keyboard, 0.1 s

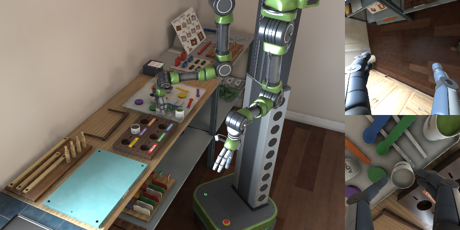R -78 1238 1928, 0 100 0, 45 0 -90, 63, tips 0 -41 145, 12 39 147, -12 39 147. L 229 1139 1259, -35 83 -43, 43 55 72, 126, tips 0 75 145, 12 -74 147, -12 -74 147. Base. Camera 1305, 0 56 83, 100 0 0

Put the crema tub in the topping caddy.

R> f2 x9 thumb 0 2 0 index 0 -2 0 middle 0 -2 0
